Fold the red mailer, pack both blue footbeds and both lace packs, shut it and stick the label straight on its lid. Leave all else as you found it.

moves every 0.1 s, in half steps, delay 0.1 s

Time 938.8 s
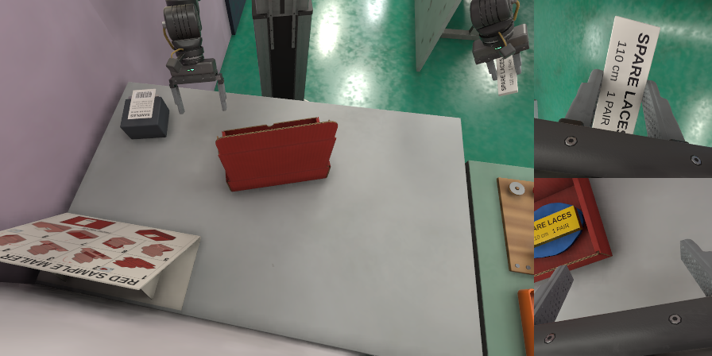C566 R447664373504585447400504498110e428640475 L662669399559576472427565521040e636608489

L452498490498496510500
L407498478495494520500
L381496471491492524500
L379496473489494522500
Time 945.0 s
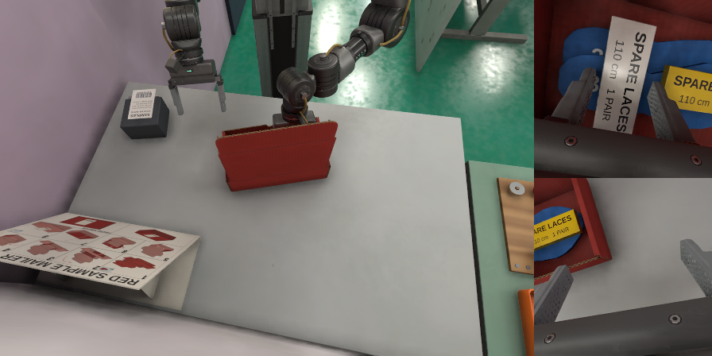C566 R446663370504584445400503498110e428640474 L509690354494594467401490491054e570639419

R494488452492498504500 L504454506456528536500e631488516
R492490452492498504500 L502466508451530530500
R490490448490498504500e515508467 L500470508449530528500
R490492450490498504500e531510469 L502470508447530526500
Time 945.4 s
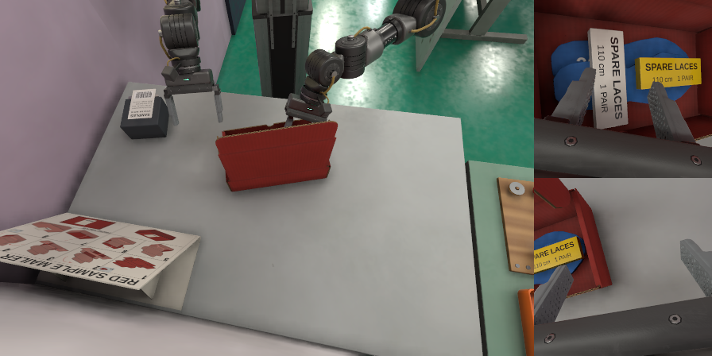C566 R445661360502580440400500496110e428642466 L509681355463575445407467517054e593638426

R492490454490498504500e537510470 L504468510445530526500
R490488454490498504500e527508467 L506468510445530526500
R490488452490498504500e511504466 L510468508447524524500
R490490450490498504500e502502464 L522456505462504508500
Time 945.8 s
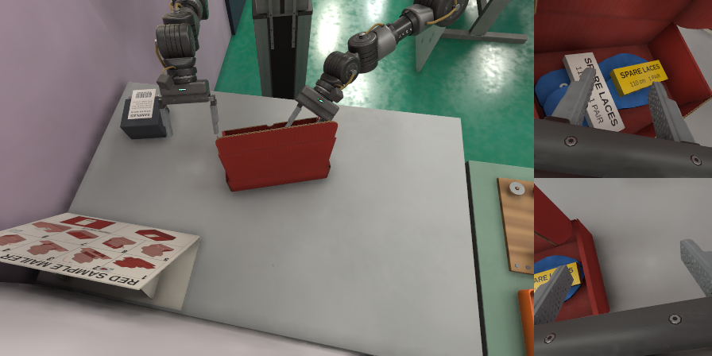C566 R443659350501576435400497495110e435644459 L510675357439543433421464549054e607635432

R490492450492498504500e494502464 L534440499476478493500
R494490454492498504500e489502466 L546426494489456480500
R500486460492498504500e489502468 L554422490497444474500
R507488472494498500500e499502478 L558422491501440474500
